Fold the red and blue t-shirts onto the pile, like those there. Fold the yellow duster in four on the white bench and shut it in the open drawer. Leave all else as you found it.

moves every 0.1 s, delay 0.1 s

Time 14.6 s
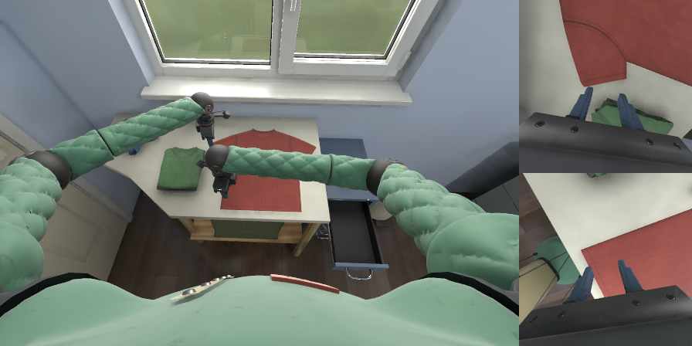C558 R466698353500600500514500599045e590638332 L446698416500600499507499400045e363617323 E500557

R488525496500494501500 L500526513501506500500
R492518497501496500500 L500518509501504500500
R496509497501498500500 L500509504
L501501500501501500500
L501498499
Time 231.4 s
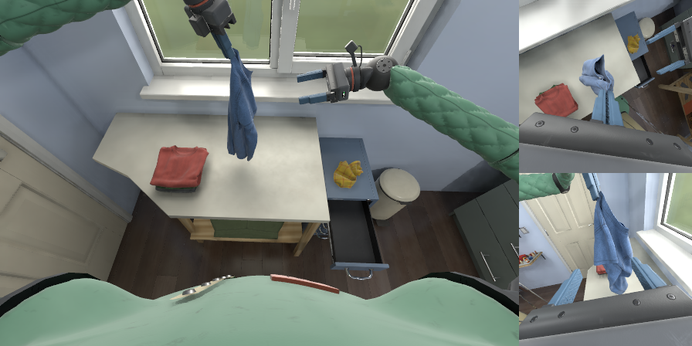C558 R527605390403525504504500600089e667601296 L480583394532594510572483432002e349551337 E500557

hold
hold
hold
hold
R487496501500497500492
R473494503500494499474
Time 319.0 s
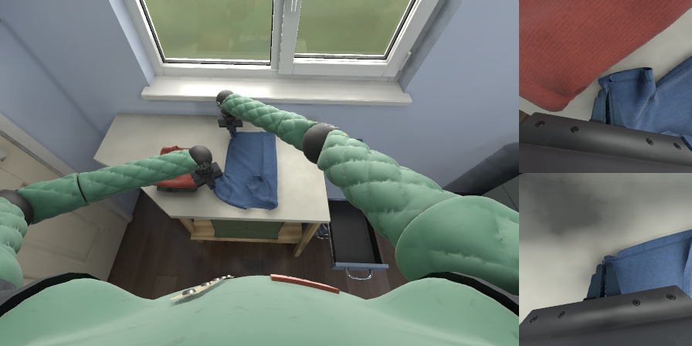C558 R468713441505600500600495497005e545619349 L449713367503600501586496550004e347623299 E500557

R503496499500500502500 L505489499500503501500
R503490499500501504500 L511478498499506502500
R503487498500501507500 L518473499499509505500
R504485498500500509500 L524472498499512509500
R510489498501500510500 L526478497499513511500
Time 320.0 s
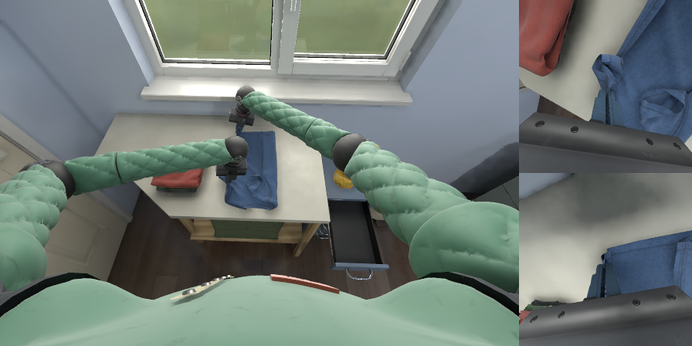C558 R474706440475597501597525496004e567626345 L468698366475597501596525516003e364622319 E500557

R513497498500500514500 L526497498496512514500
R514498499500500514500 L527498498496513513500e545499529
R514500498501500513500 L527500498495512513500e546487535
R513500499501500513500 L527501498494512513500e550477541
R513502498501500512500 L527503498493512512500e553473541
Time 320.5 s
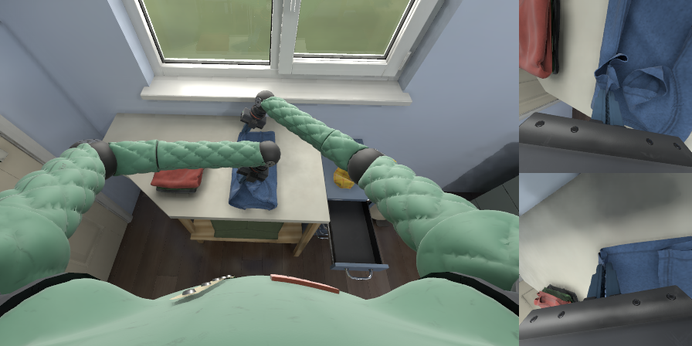C558 R480707440452587502587548497004e579634338 L482698365451587501587548491003e387621336 E500557

R512503498501500511500 L528505498493512511500e556472537
R509504498500500509500 L527509498493511509500e556475531
R508504499500500507500 L526513498492511506500e555477525
R506504498501500505500 L522514498493509504500e547484517
R504502499501500503500 L517511499495506503500e535495508
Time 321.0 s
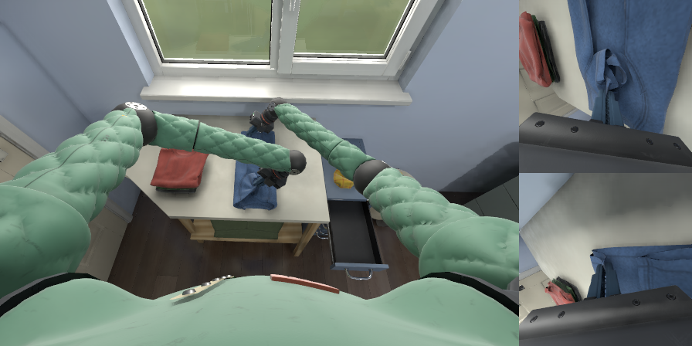C558 R485709439437578502578563497004e583640331 L496704364437578503572560465003e415607354 E500557

R501502498 L508507498497503501500e518502502
Le506502500
L499499499
hold
hold
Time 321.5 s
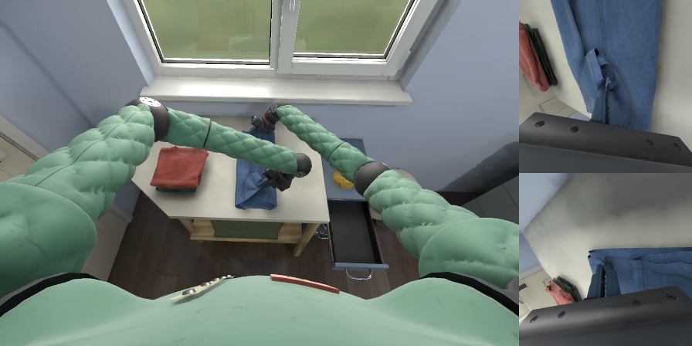C558 R486710439436577502576564498004e584640330 L499707364436577502570559460003e424605356 E500557

hold
L499498499
L498499499
hold
hold
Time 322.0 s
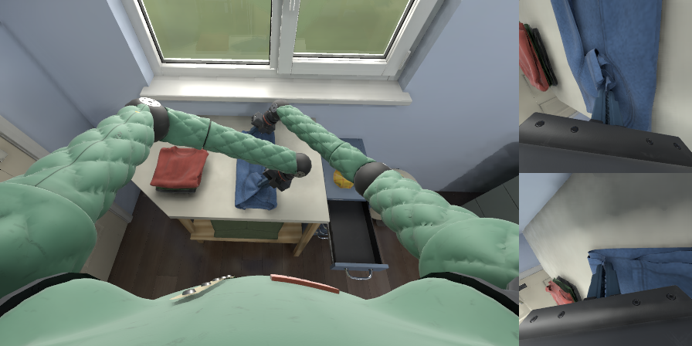C558 R486710439436577502576564497004e584640330 L499707364436577502570559460003e423605356 E500557

L499498499
R500498499
R501497499500500500515 L501497500500500500516
R502495499 L504495500
R512492499500500500520 L514493501500501500521
R528489498e514493502 L527491502e531490507
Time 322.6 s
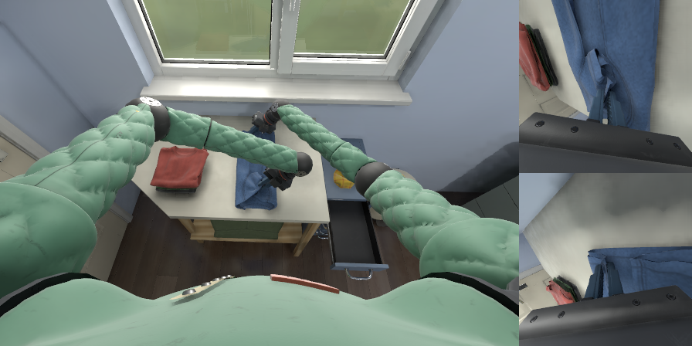C558 R487709439436577502576564497020e585640330 L501706365436577502570559460019e424605356 E500557

R538485496502497497503e523491501 L527487502498503496503e526480511
R538480493505492494500e524489503 L511482500496507491500e496479509
R531478488506489493503e524488503 L495479496494510488503
R527475485507488492500 L487475495494511487500
R524473481507488491503 L484474495494511486503
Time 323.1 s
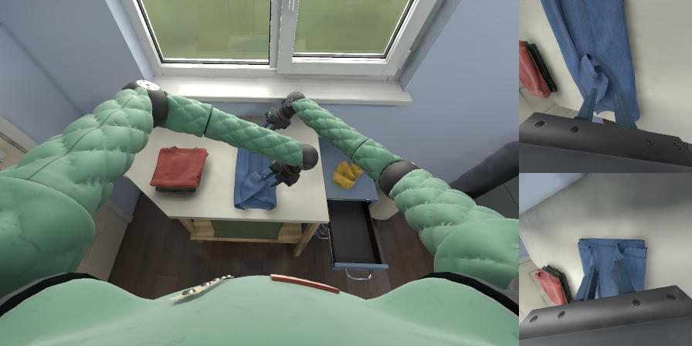C558 R505700435443582501581557512030e600636328 L506697365448585504571546447030e424595360 E500557

R522475478506489491500 L485475494494511487500
R521478477507489492503 L485479493493511487500
R517483476507488492500 L486484494493511487500
R513488475506487492500 L485490494495511489504
R510492474506486493500 L483495494497512491500e469492492
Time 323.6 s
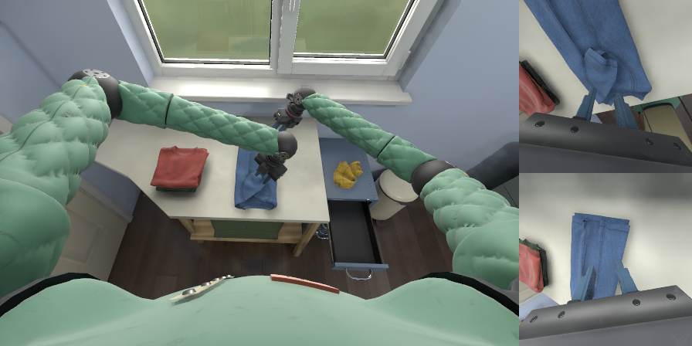C558 R517689423456590502584540537036e619630324 L499686362471596502566521428037e401587359 E500557

R506495473506485493500 L482499493498512493500e474492493
R506495469506484493500 L479499493499513494500
R505496467506484493504 L478499493500513495503
R506496465506484493500 L477498492500513494500
R505497463505484493500e513492495 L476499492499513494500
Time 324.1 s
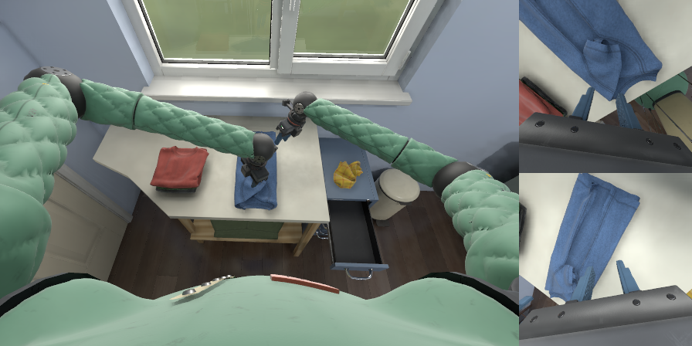C558 R522687407468595502573523565040e630625320 L489686359484599505549513414040e384582354 E500557

R503497462505485494500e513492495 L477499492499513495500
R503497462506485494500 L479499492500513494500
R502498459506484493500 L481500492500513494500
R501498460506484493504 L485499492499513495504
R500498460506484493500 L489499492499513494500
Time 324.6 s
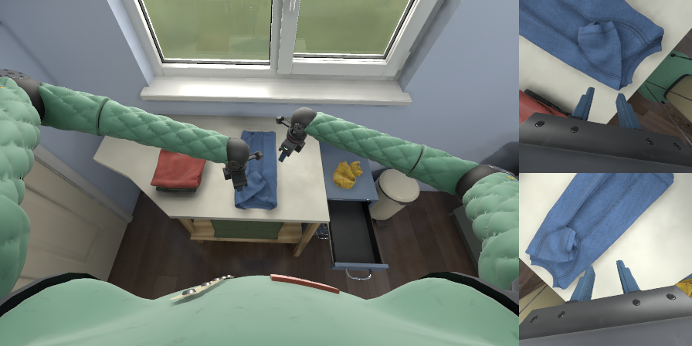C558 R524686386480598506552506585040e640621315 L478686355497600507526507404040e367578346 E500557

R499499460505485493500 L493500492500511496500
R496502459503485493500 L497502492501510499500e498497500
R492506460501486493500 L500506492501508500500e505499504
R488511459501486492500 L500511492501507501500
R485513461501486492500 L499513492501507502500
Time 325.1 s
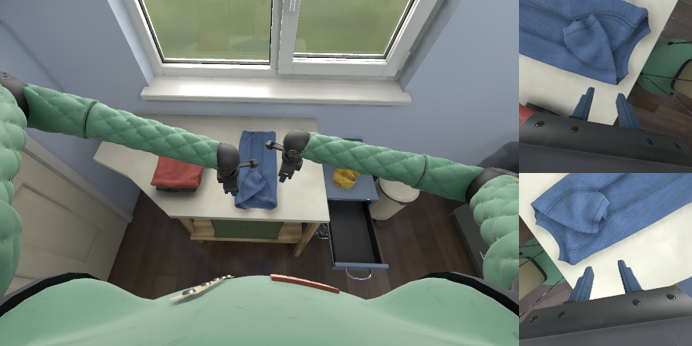C558 R522688365491599509526494597044e643621313 L475688352502600507507507401044e361576343 E500557

R483514463500487493500e483509508 L499514492501506502500
R484513468500490495500e484508508 L500513494501505501500
R487510473500492496500 L500511495501504501500
R491506482500495497500 L500507496501503501500
R497502493
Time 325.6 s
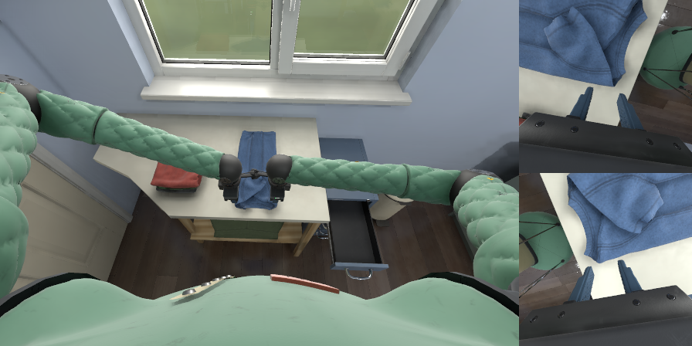C558 R514695348500600509505491600044e637626315 L475696349501600509497509400044e365580344 E500557

R500500498 L500499498
hold
hold
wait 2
R500499500
hold
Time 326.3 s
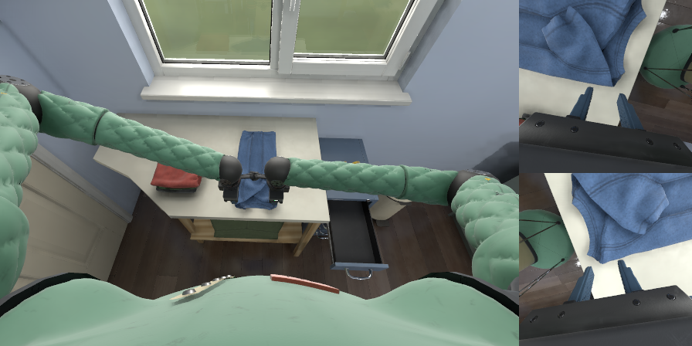C558 R514696347500600508504492600044e635627315 L475696348500600509496509400044e365580344 E500557

R500499499500499500500
hold
R500499499
R500501499 L500501499
R499513497 L502513497
R499526496 L504526495
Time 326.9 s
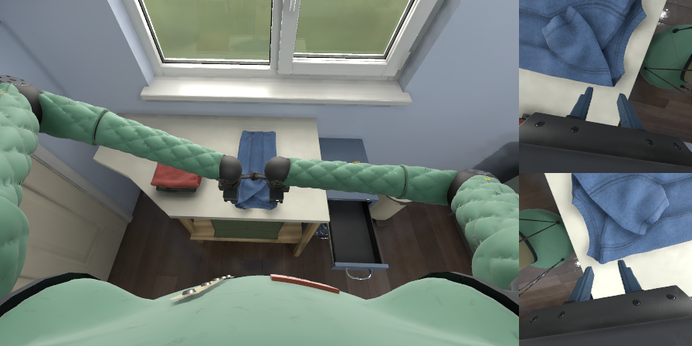C558 R514696347500600508503492600044e635627315 L475696348500600509496509400044e365581344 E500557

R499532496 L504532495
R499529496 L504529495e513517502
R500518496501500500500 L503517496500500500500e510510502
L500504499
L499499499
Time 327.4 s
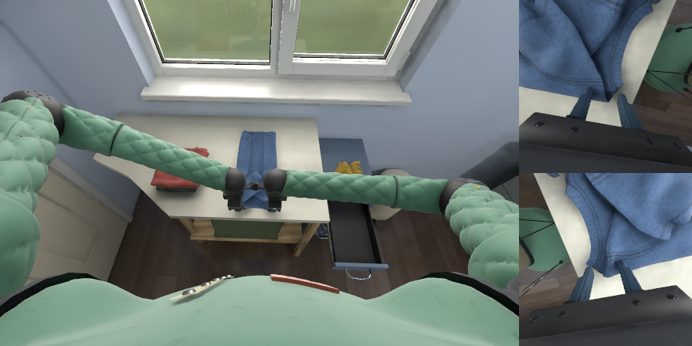C558 R513711345500600509503491600044e633632312 L477711346500600509496509400044e370590344 E500557

hold
hold
R500500500 L500500499
R500501500
R500501499
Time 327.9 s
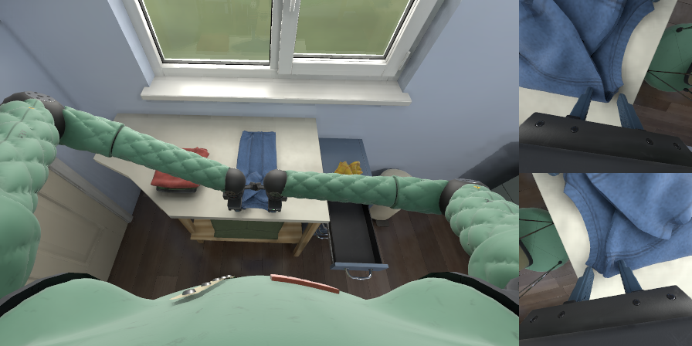C558 R513711346500600509504491600044e633632312 L477711347500600509496509400044e370590344 E500557

R500501499 L500500499
R500501499
R500501499500500500490 L500499499500500500493
R500500500500500500490 L500499500
R500500501500500500490 L500499501500500500485
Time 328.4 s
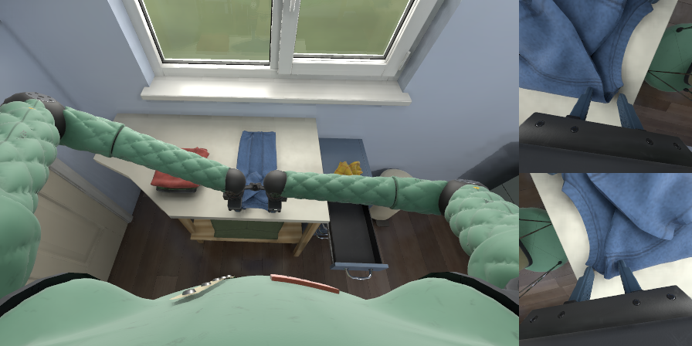C558 R513712346500600509504491600035e633632312 L477711347500600509496509400044e370591344 E500557

R500500502500500500494 L500499502
R500500502500500500490 L500499502500500500490
R500500502500500500492 L500499502500500500490
R500500502500500500490 L500500502500500500494
R500501502 L500500502
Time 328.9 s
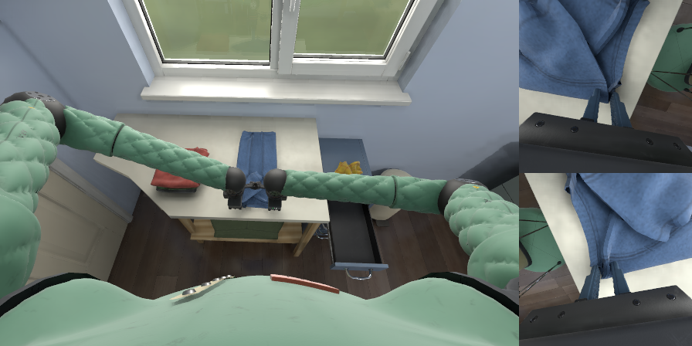C558 R513713347500600509503491600016e632632312 L477712348500600509496509400014e370590344 E500557

R500501503500500500492 L500500502500500500493
R500500504500500500492 L500499504500500500493
R501501504 L500500504
R501501503 L500500503
hold
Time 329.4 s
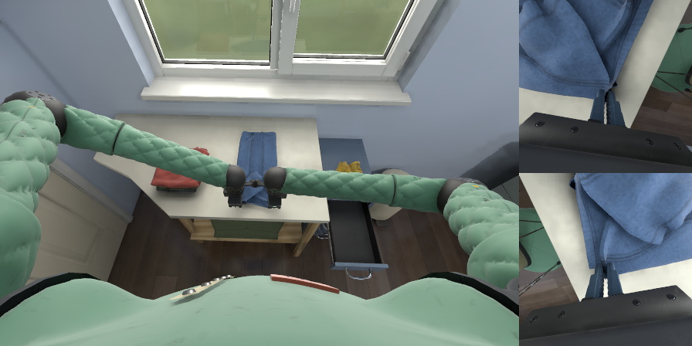C558 R513712349500600509503491600008e632632313 L477712350500600508496508400006e371590345 E500557

L500500500500500500490
L500500499
hold
hold
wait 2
R500495495504501500500 L500495494505499500500
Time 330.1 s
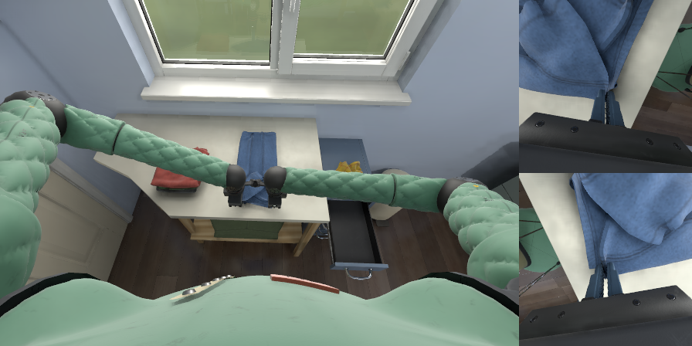C558 R513712350500600509503491600008e632632313 L477712351500600508496508400004e371590345 E500557

R500490488508501499500 L500491488508499500500
R499492477509500499495 L500492477509500500500
R499495471507500500500 L499496471507500500500
R499498480504500500500 L499498480504500500500
R499499493 L500499492
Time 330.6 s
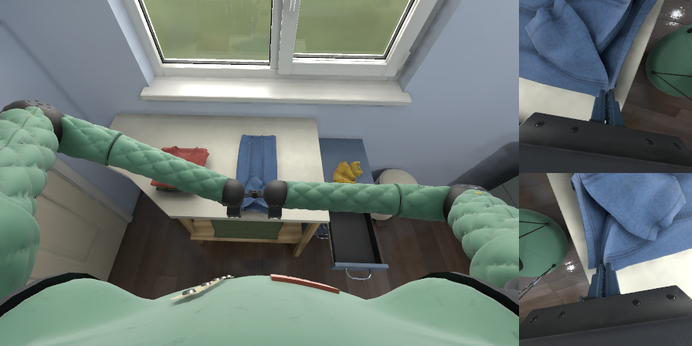C558 R513709340501598520504480598003e634634309 L477709341500598520497520402004e368594341 E500557

hold
hold
hold
hold
hold
